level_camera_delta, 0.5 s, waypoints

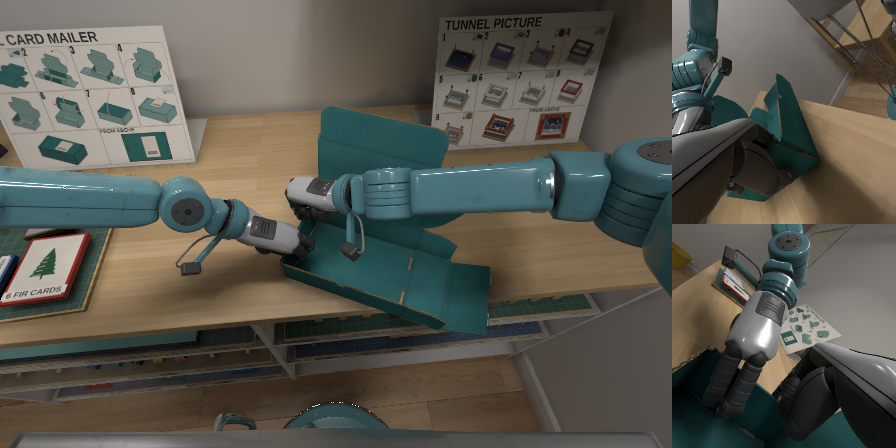R -69 459 352, -25 94 24, -84 -33 44, 0, tips 21 44 80, 18 46 124, 6 43 74. L -88 505 290, 14 96 24, -99 12 11, 4, tips 14 -43 122, 20 -60 124, 4 -65 126. Base. Head 0 54. Camera 536, 0 81 58, 100 0 0

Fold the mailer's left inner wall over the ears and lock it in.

R500481500t500500500i500501500m500500500 L499500500500499500496t506479490i500512496m500514494 B500500500
